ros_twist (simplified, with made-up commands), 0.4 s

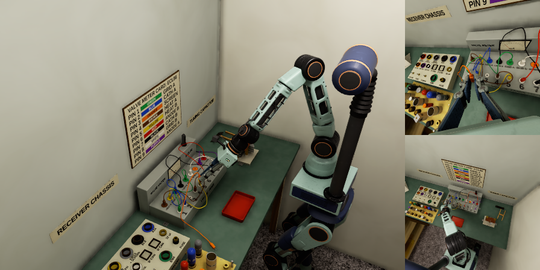R 422 377 242, 51 43 -75, 54 -83 -11, 11. Base. Camera -212 1305 1226, 47 -68 -56, -83 -56 0

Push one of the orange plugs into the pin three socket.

twist: {linear: {x: 0.130, y: -0.017, z: -0.126}, angular: {x: -0.02, y: -0.38, z: -0.11}}
gripper: {position: 0.000}
cmd_vel: {linear: {x: 0.000, y: 0.000}, angular: {z: 0.000}}
